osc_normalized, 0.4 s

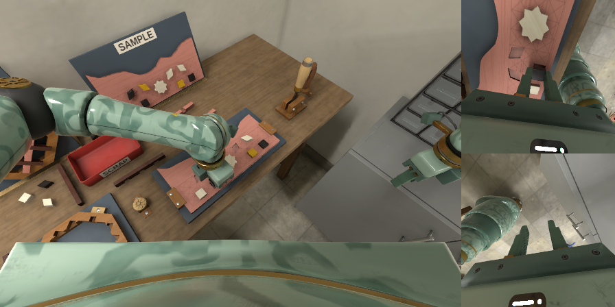R 302 -432 113, -1 0 -100, 30 -95 -1, 38. L 328 45 56, 1 0 -100, -75 -66 0, 23. Base. Head 0 60. Camera 105 0 586, 50 0 -87, 0 -100 0

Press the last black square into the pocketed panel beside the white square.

[0.000, 0.000, 0.000, 0.000, 0.000, 0.000, 0.30, -0.012, -0.008, -0.040, 0.000, 0.000, 0.000, 1.00, 0.000, 0.000, 0.000, 0.000, 0.000]
